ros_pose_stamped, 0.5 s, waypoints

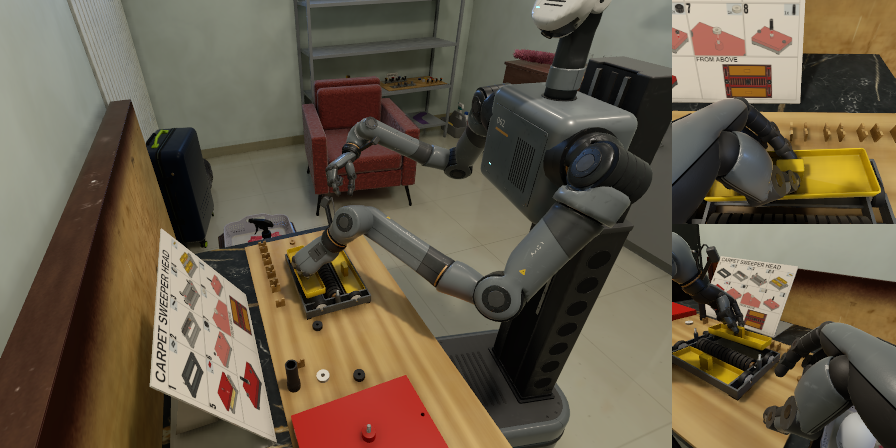R 480 -308 146, 0 59 -81, 89 36 26, 21, tips 17 21 124, 26 72 125, 6 44 75, -13 40 66. L 627 -30 86, 11 -55 -83, -85 -48 21, 1, tips 17 -33 123, 24 -57 125, 6 -44 63, -14 -42 56. Base. Camera 633 766 748, -10 -82 -56, -99 13 -3
right_pose: {position: {x: 0.4804, y: -0.3080, z: 0.1456}, orientation: {x: -0.500, y: -0.809, z: -0.263, w: 0.165}}
right_gripper: {position: 0.0206}
right_thumb: {thumb_x: 0.0166, thumb_y: 0.0206, thumb_z: 0.1237}
right_index: {index_x: 0.0258, index_y: 0.0718, index_z: 0.1247}
right_middle: {middle_x: 0.0056, middle_y: 0.0436, middle_z: 0.0746}
right_ring: {ring_x: -0.0131, ring_y: 0.0403, ring_z: 0.0664}
left_pose: {position: {x: 0.6274, y: -0.0298, z: 0.0864}, orientation: {x: 0.840, y: -0.457, z: 0.188, w: 0.225}}
left_gripper: {position: 0.0014}
left_thumb: {thumb_x: 0.0169, thumb_y: -0.0328, thumb_z: 0.1234}
left_index: {index_x: 0.0244, index_y: -0.0568, index_z: 0.1249}
left_middle: {middle_x: 0.0056, middle_y: -0.0445, middle_z: 0.0635}
left_ring: {ring_x: -0.0135, ring_y: -0.0425, ring_z: 0.0563}
base: {forward: 0.0000, left: 0.0000, turn_left: 0.000}

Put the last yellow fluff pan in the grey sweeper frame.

right_pose: {position: {x: 0.4808, y: -0.3085, z: 0.1449}, orientation: {x: -0.500, y: -0.809, z: -0.262, w: 0.165}}
right_gripper: {position: 0.0208}
right_thumb: {thumb_x: 0.0167, thumb_y: 0.0204, thumb_z: 0.1237}
right_index: {index_x: 0.0252, index_y: 0.0719, index_z: 0.1246}
right_middle: {middle_x: 0.0056, middle_y: 0.0438, middle_z: 0.0743}
right_ring: {ring_x: -0.0133, ring_y: 0.0402, ring_z: 0.0657}
left_pose: {position: {x: 0.6257, y: -0.0307, z: 0.0680}, orientation: {x: 0.841, y: -0.476, z: 0.155, w: 0.204}}
left_gripper: {position: 0.0000}
left_thumb: {thumb_x: 0.0206, thumb_y: -0.0453, thumb_z: 0.1200}
left_index: {index_x: 0.0234, index_y: -0.0441, index_z: 0.1199}
left_ring: {ring_x: -0.0134, ring_y: -0.0425, ring_z: 0.0562}
base: {forward: 0.0001, left: 0.0000, turn_left: 0.000}
